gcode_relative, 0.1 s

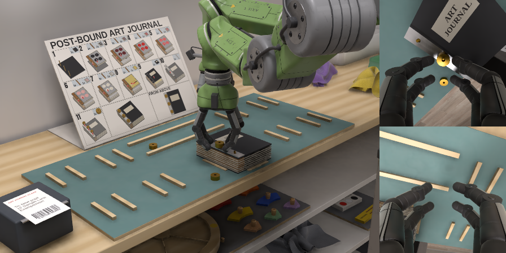R 560 -108 85, 0 0 -100, 27 -96 0, 32, tips 18 -24 147, 18 24 146, -18 24 146, -18 -24 147. L 384 59 71, 0 0 -100, -82 -57 0, 27, tips 19 22 147, 18 -21 146, -18 -21 146, -18 21 147. Base. Camera -495 939 626, 69 -62 -38, -67 -74 -2

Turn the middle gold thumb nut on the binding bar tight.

T1 G91 G1 X0.0 Y0.0 Z0.0 A0.0 B0.0 C0.0 S31.6
T2 G91 G1 X0.0 Y0.0 Z0.0 A0.0 B0.0 C0.0 S24.0
T2 M100 (thumb) 0.0 -2.6 0.1
T2 M100 (index) 0.0 2.1 0.1
T2 M100 (middle) 0.0 2.3 -0.1
T2 M100 (ring) 0.0 -2.2 0.5
